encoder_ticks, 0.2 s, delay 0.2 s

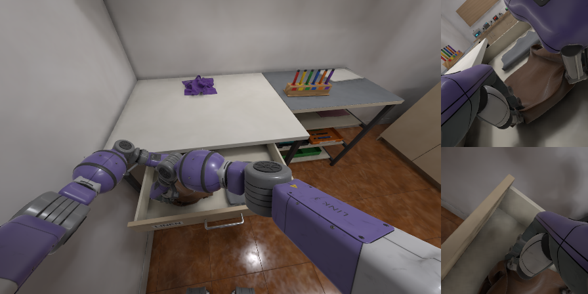R joints 79 -12 -93 53 73 -53 -34, 393 209 730, 3 -21 -98, -14 97 -21, 0, tips 14 38 123, 22 47 125, 4 47 125, -13 47 122. L joints 61 32 -34 46 97 -72 -100, 523 229 730, 7 -20 -98, -14 97 -21, 0, tips 15 -36 125, 24 -49 125, 6 -50 126, -11 -43 55. Torso joints 446. Base. Head 0 49. Camera 158 0 1327, 66 0 -75, 0 -100 0
2945,1909,994,2652,2875,1446,1662,0,14,38,123,22,47,125,4,47,125,-13,47,122,2737,2412,1658,2574,3155,1228,906,0,15,-36,125,24,-49,125,6,-50,126,-11,-43,55,446,0,0,2048,2049,2602

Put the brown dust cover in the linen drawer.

2945,1909,994,2652,2875,1447,1662,29,15,21,125,22,71,126,4,73,127,-14,71,122,2737,2412,1658,2574,3155,1228,906,31,15,-19,125,24,-75,126,7,-71,125,-9,-39,64,446,0,0,2048,2050,2602
